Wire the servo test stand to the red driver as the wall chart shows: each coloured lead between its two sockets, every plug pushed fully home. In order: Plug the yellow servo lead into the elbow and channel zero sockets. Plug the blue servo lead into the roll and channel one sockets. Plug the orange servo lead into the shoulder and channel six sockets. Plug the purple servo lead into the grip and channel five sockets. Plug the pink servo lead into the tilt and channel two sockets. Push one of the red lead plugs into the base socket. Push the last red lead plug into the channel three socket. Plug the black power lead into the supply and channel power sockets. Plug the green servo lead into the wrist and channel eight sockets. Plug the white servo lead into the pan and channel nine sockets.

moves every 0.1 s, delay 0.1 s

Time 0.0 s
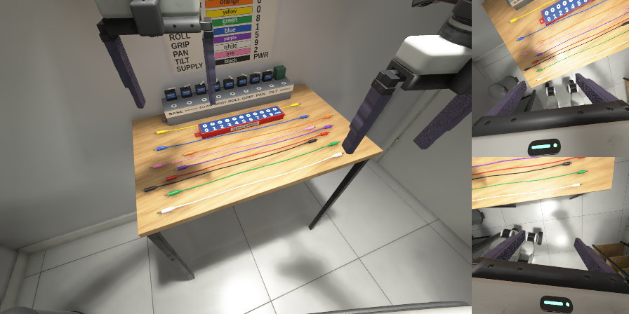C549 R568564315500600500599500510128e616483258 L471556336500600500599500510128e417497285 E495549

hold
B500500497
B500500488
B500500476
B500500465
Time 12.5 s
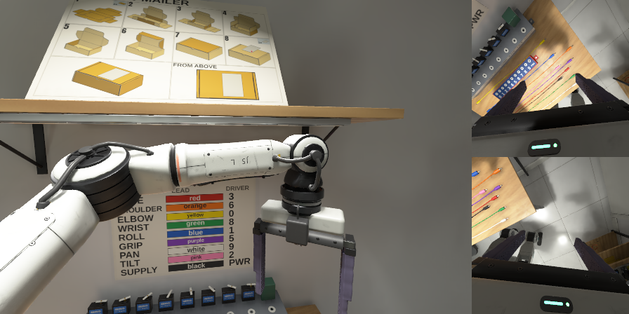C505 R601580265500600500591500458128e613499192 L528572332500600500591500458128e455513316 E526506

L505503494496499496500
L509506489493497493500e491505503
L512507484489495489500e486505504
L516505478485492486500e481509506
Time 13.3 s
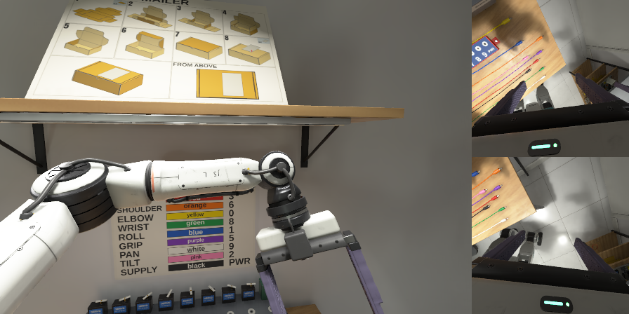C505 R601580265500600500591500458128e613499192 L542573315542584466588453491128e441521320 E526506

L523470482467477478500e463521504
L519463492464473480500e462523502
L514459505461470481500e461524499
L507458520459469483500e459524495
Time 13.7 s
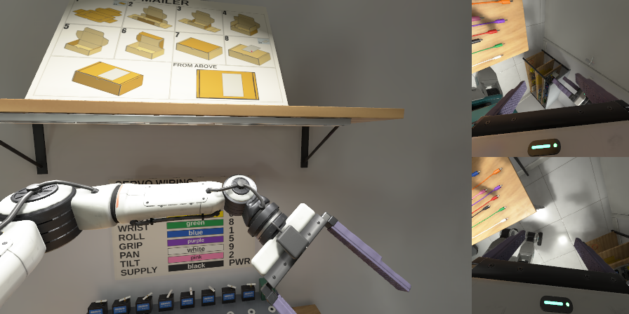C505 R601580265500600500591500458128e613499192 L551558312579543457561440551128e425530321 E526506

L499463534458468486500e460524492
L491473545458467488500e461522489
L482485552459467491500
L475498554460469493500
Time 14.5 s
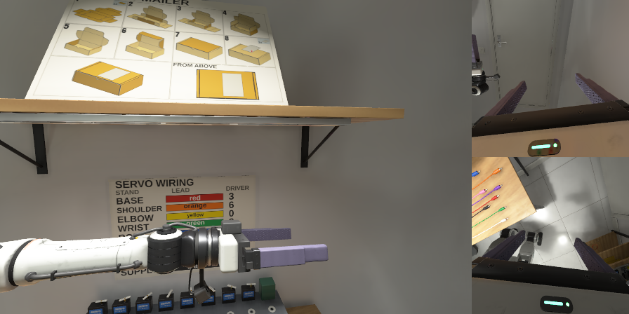C505 R601580265500600500591500458128e613499192 L532554350596506526474536590128e396546308 E526506

L469530522476482501500e484505486
L473528515480486501500e487508488
L479523510485490501500
L487514505491493501500
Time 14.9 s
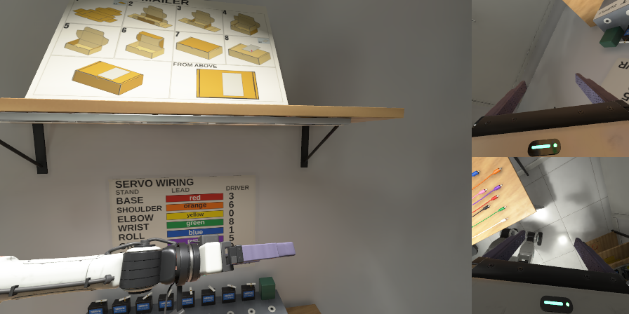C505 R601580265500600500591500458128e613499192 L520565357588517543456560566128e390548303 E526506

L494507502
hold
hold
L501500500
hold
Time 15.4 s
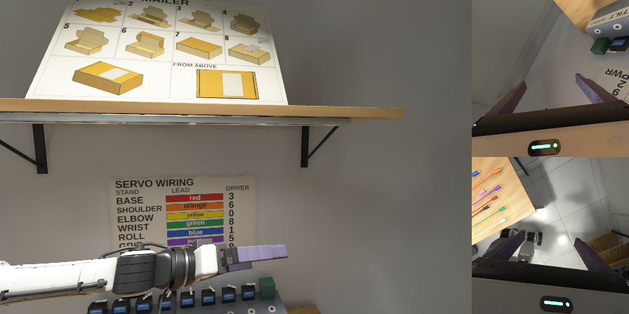C505 R601580265500600500591500458128e613499192 L518567358587519545453562563128e389548302 E526506

hold
R499500500500501501500
R497500500501504502500
R494501500501506504500
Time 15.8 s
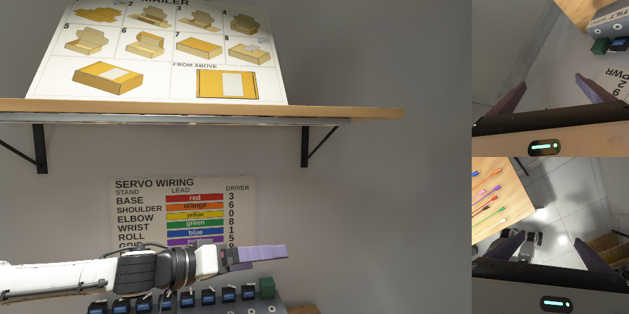C505 R601580265499600500590501456128e613500191 L518567358587519545453562563128e389549302 E526506

R491501501502508506500
R490500502502512508500e501502494
R487499502502514510500e501502493
R485499503502516511500e503505491
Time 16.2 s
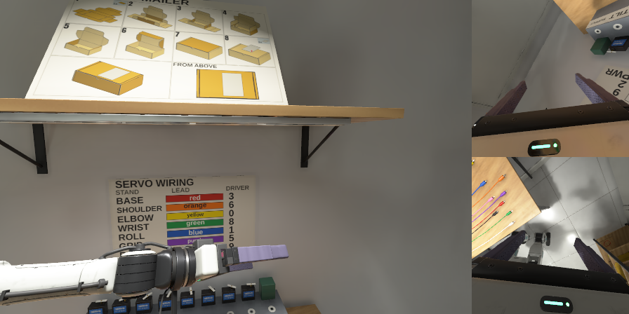C505 R597580265489599504582511443128e614501189 L518567358587519545453562563128e389548302 E526506

R483498504502519513500e504507490
R482496505502522516500e504508488
R480493507501524518500e504509488
R478490509500525520500e505510488
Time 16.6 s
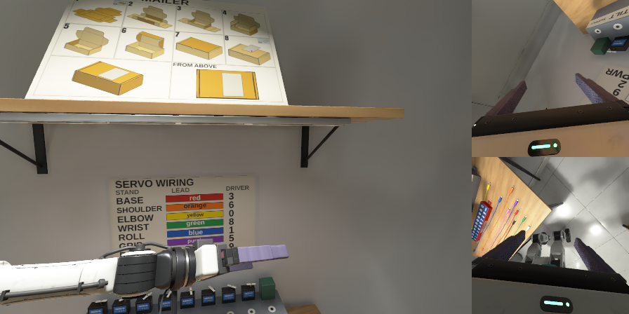C505 R589579267471595512557528423128e615504184 L518567358587519545453562563128e389549302 E526506

R478487511499527523500e505512487
R479484513498529525500e505513486
R481480515496530528500e506515486
R482476517494531531500
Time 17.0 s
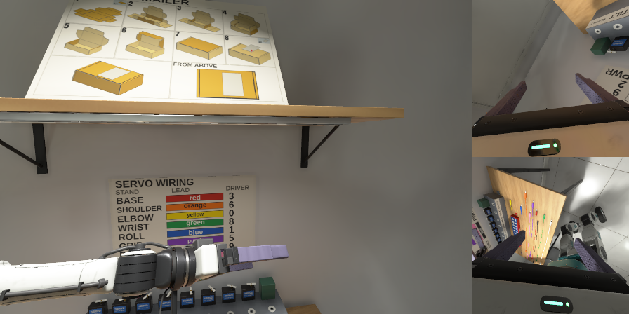C505 R580573272448581528508537407128e618509178 L518567358587519545453562563128e389548302 E526506

R485472519492531534500
R489468520490531537500
R495465521488530540500
R500464521486529543500
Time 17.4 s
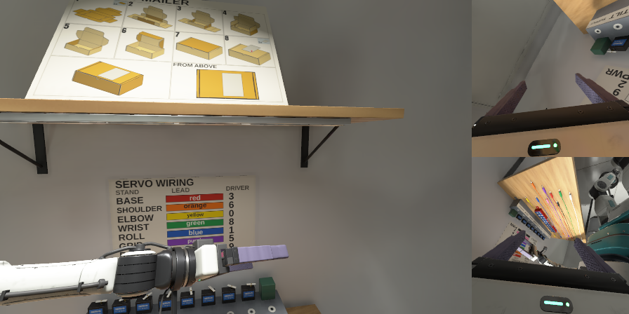C505 R574560281430553548450511414128e620517173 L518567358587519545453562563128e389549302 E526506

R507463521484527546500
R513463521483525550500
R519465521481523553500e506527491
R525469520479519556500e507530493
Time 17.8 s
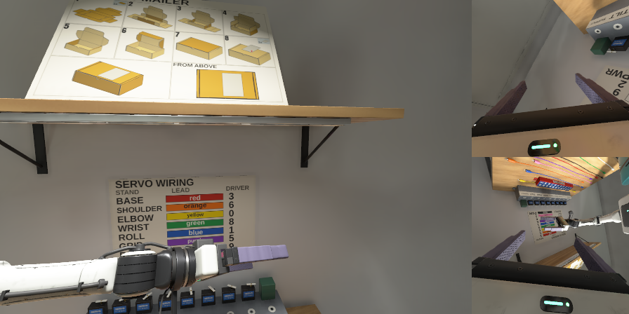C505 R578544290429516568436447445128e623527169 L518567358587519545453562563128e389549302 E526506

R530474520478516559500e506529495
R535481520478513562500e506531498
R540488521477511565500e506532500
R544498524476511567500e505530501
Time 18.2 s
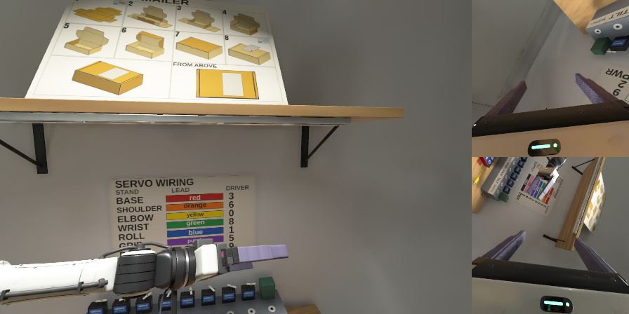C505 R592534299447484584502401483128e625540167 L518567358587519545453562563128e389548302 E526506

R545510525476511564500e504526503
R541524524475510558500
R532536521474510552500
R519546516471509548500
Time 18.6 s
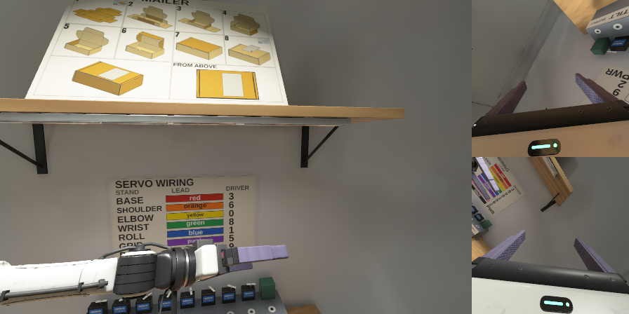C505 R610540309478485596581443509128e627549169 L518567358587519545453562563128e389549302 E526506

R502553510469505545500
R485557502468501543500
R467557492467498540500e503507510
R452553483466494536500e504502510
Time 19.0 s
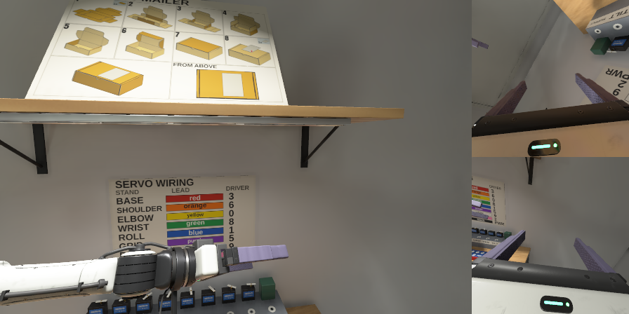C505 R607564312482520596598513515128e628556173 L518567358587519545453562563128e389548302 E526506

R445545476467490529500e504505513
R450536473471486516500e505507516
R468526478480483501500e505506519
R487519486490482489500e505503518
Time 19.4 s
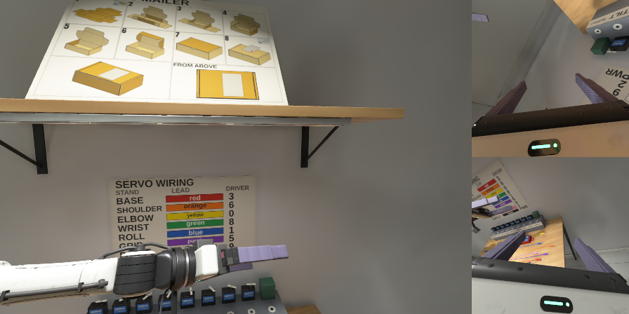C505 R586582302457551575585551514128e630557179 L518567358587519545453562563128e389548302 E526506

R499516492495482483500e504501520
R504514493497482481500e504497519
R506513492497482482500e504493517
R507510491497482483500e503493517
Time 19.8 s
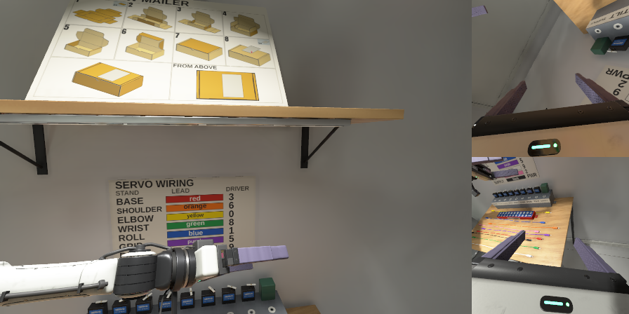C505 R585589297454567558588531535128e631556187 L518568358587519545453562563128e389549302 E526506

R508507491497482484500e503491516
R509507490496482484500e503490515
R511505490496483485500e502489515
R512503489496484486500e502488514
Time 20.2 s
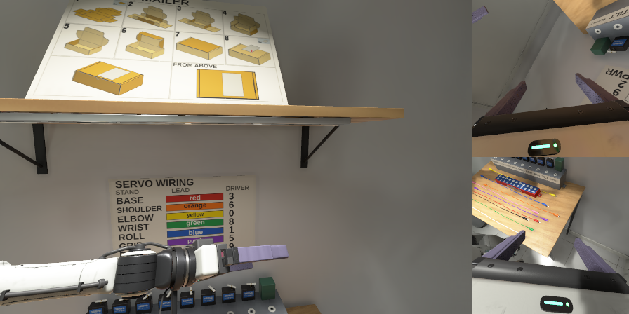C505 R589592293458580542581513557128e632552193 L518567358587519545453562563128e389548302 E526506

R513501489496485487500e501487512 Le500499499
R514500489495486488500e500487510
R514498489495487489500e500488509
R514497489495488489500e499486509
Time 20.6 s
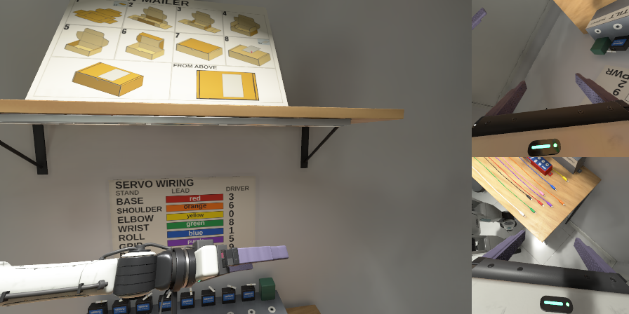C505 R595593288466590528567503574128e632547198 L518568358587519545453562563128e389549302 E526506

R513496489495489490500e499486507
R513495489496490492500e499489505
R513495490496491493500e499490504
R512495491496492493500e499490504
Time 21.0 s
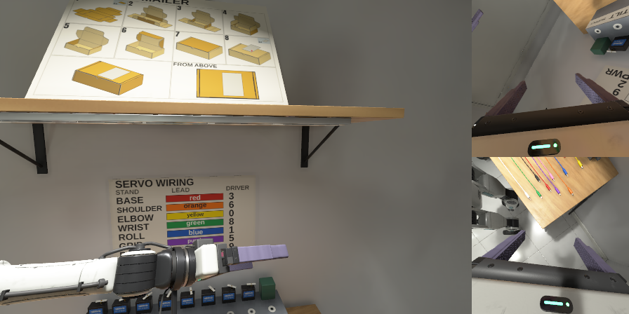C505 R601591284475595517554499584128e632542200 L518568358587519545453562563128e389549302 E526506

R510495492496493494500e498489504
R509495493497494495500e498490504
R508495494497496496500e499494503
R506496495498497497500e499494503
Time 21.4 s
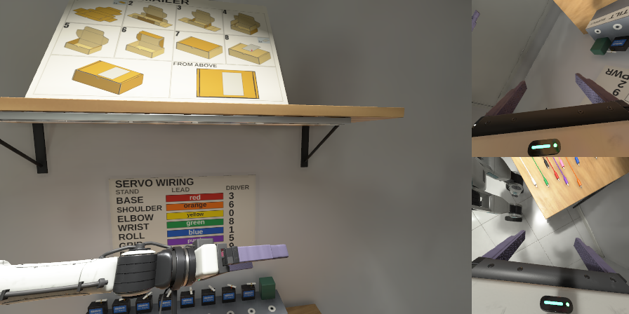C505 R605588280482598510545499589128e631537201 L518567358587519545453562563128e389548302 E526506

R504497496498497498500
R502498498499498498500
hold
hold
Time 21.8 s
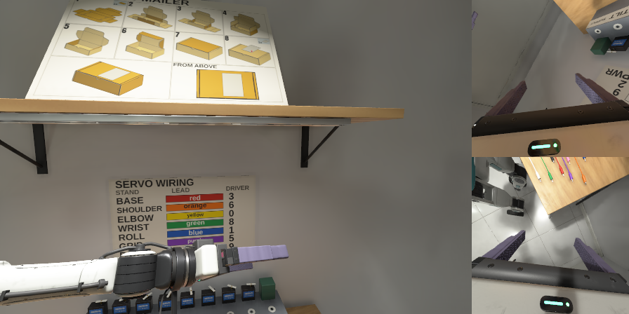C505 R607587279485599507542500591128e631536202 L518567358587519545453562563128e389548302 E526506

B500500503
B500500512
R500500500 B500500526
L498500500 B500500540
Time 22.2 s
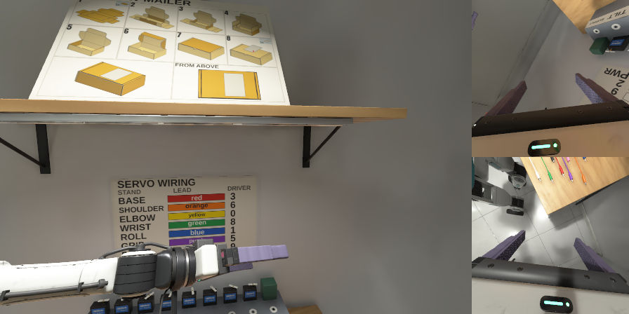C505 R607587279485599508542500591128e631536204 L518567358587519545453562563128e388548301 E526506

R499500501 B500500551
B500500560
B500500567
L499500500 B500500572
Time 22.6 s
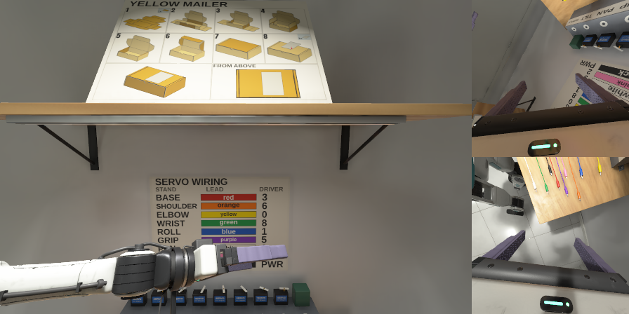C505 R607587279484599507542500591128e631536206 L518567358587519545453562563128e386548299 E526506

B500500574
B500500574
B500500570
B500500564
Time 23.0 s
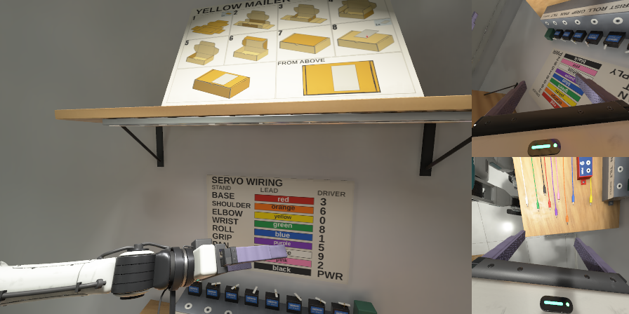C505 R607587279485599507542500591128e631536206 L518567358587519545453562563128e386548299 E526506

L501500500 B500500556
B500500546
L501500500 B500500534
B500500521
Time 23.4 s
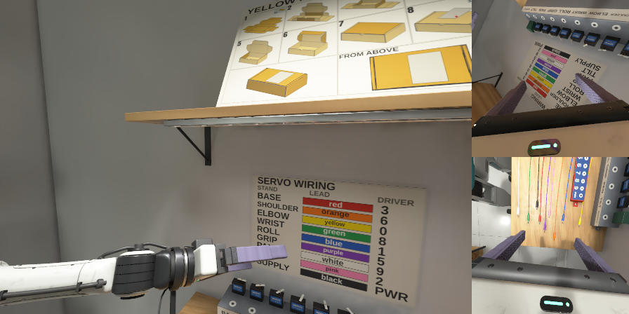C505 R607587279485599507542500591128e631536203 L518567358587519545453562563128e388548301 E526506

R501500499 L502500500
hold
hold
L500500500
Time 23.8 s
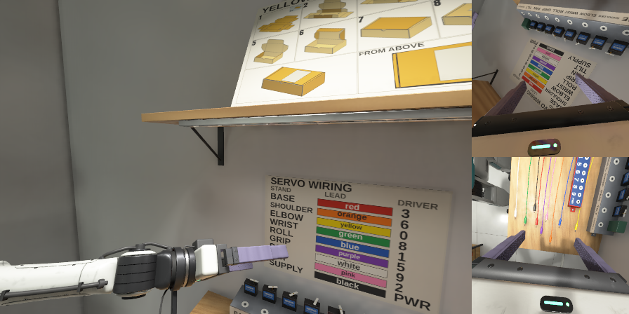C505 R607587279485599507542500591128e631536202 L518567358587519545453562563128e389548302 E526506

hold
hold
hold
E494510
E478534
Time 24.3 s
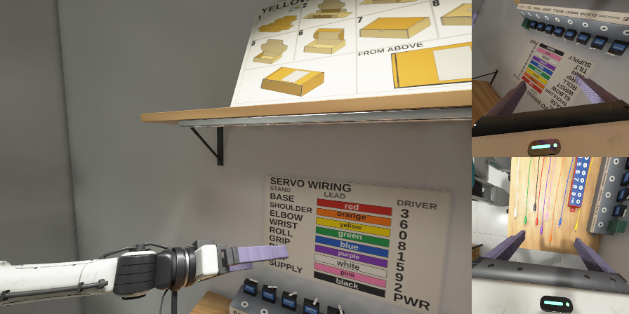C506 R607587280485599507542500591128e631536202 L518567358587519546453562563128e389548302 E525506

E457568
E437598
E426615
E427613
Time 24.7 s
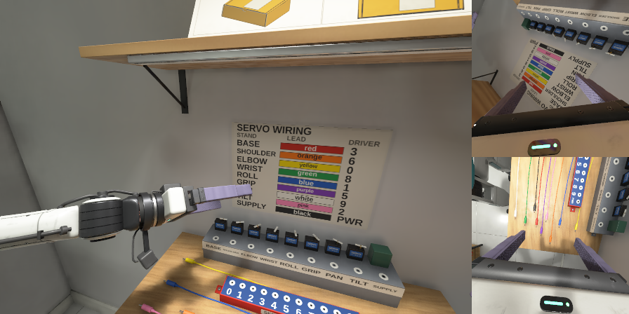C526 R592579303483599504520500598128e633528233 L487559359574519564440562551128e375540274 E512527

E440593
E462559
hold
hold
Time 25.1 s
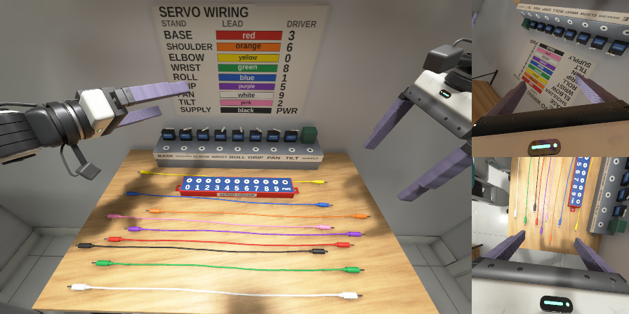C544 R575573323483599500499500600128e630522263 L461553356559519578431562537128e368534250 E500545

hold
hold
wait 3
L498500501499499499500
L494500505496496498500
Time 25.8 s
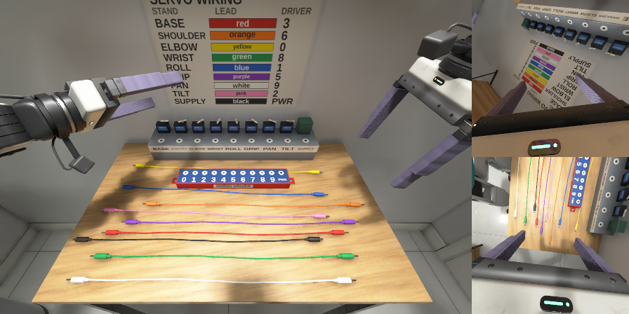C545 R574572324483599500499500600128e629522265 L460553356558519579431562536128e368534249 E500546

L487500510493492495500
L480500514489488493500
L474502515484484490500
L470504513480480488500
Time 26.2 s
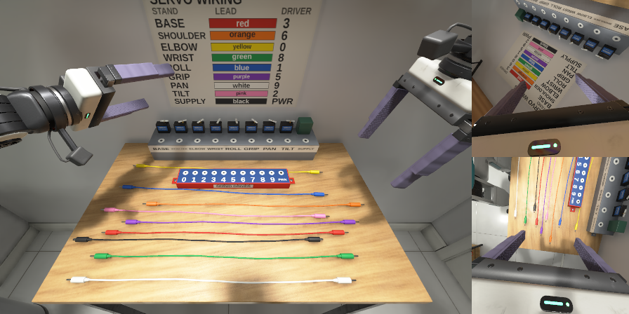C545 R574572324483599500499500600128e629522265 L451553361546527584434574513128e368532250 E500546

L468509508477478487500
L468512500474477486500
L469518492471476486500
L470527484467477487500
